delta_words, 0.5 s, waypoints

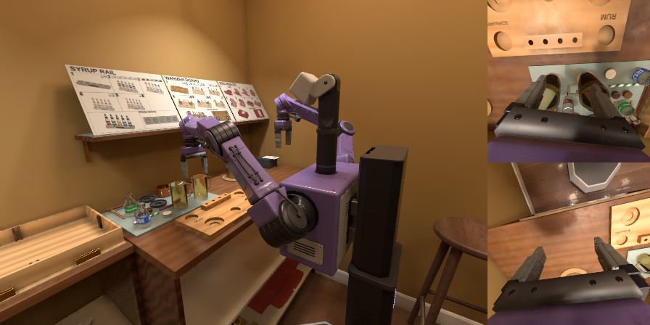R 200 178 1128, 0 100 0, -63 0 -78, 94. L -226 260 932, 2 100 -2, -78 1 -63, 83. Base. Camera 428, -1 23 97, 100 4 0

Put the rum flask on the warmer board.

R right 0 L left 98 down 22 near 89 tipnear 3 cw 21 tipright 1 close 25
